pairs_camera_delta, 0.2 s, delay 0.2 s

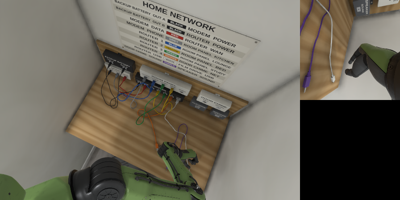R 229 357 1116, 35 83 43, 85 -47 23, 11, tips 15 29 124, 15 65 125, 7 43 74, -10 40 66. Base. Camera 2063, -1 -31 -95

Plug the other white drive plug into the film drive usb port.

position x=+8 y=+70 z=+18 rotation rx=+2.8 ry=+9.2 rz=+12.9 grip=+1 thumb thumb_x=+0 thumb_y=+0 thumb_z=+0 index index_x=+0 index_y=+0 index_z=+0 middle middle_x=+0 middle_y=+0 middle_z=+0 ring ring_x=+0 ring_y=+0 ring_z=+0 | base forward=+0 left=+0 turn_left=+0.0
